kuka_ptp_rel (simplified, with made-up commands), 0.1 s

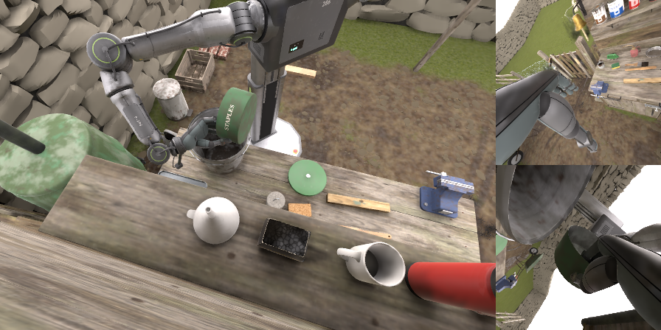R joints -35 93 103 -4 84 -38, 338 -470 392, 60 80 -3, -80 59 -11, 0, tips 21 50 146, 25 64 149, 4 62 148, -15 62 145, -34 73 129. L joints 20 145 113 134 -55 23, 448 405 741, 0 0 -100, -100 0 0, 114, tips 18 13 147, 25 -124 148, 5 -124 149, -15 -125 145, -33 -123 122. Torso joints 927. Camera 738 -604 1109, -35 19 -92, 48 87 -1

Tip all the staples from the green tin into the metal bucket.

R: PTP_REL {A1 0.25, A2 -1.38, A3 -0.67, A4 0.51, A5 1.67, A6 -2.30}
